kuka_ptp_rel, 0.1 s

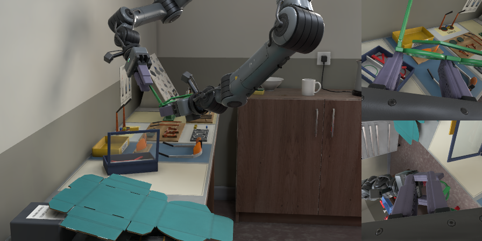R joints 47 28 -71 89 -60 7 -70, 384 37 1084, -26 71 -65, 32 -58 -75, 19. L joints -1 46 -68 102 13 11 -153, 306 49 1004, 53 -80 -28, -82 -57 8, 55. Torso joints 682. Base. Camera 460 1645 1319, -11 -97 -21, -99 12 0

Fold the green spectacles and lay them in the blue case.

R: PTP_REL {A1 -1.69, A2 1.79, A3 0.01, A4 3.20, A5 0.89, A6 -1.24, A7 0.45}
L: PTP_REL {A1 0.02, A2 0.10, A3 0.03, A4 0.03, A5 -0.02, A6 0.02, A7 0.04}
L: GRIP(49.1)
